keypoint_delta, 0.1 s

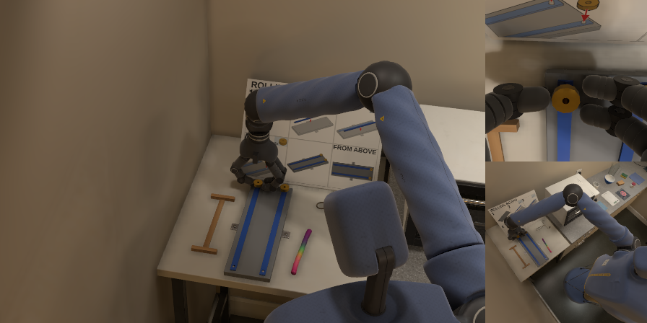R 46 1501 1731, 0 100 1, 97 0 -24, 28, tips 0 -26 158, 15 24 160, -15 25 160. Base. Camera 1527, 0 63 78, 100 0 0

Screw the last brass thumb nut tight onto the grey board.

R500501500505499481497499520t500502500i500498500m500499500
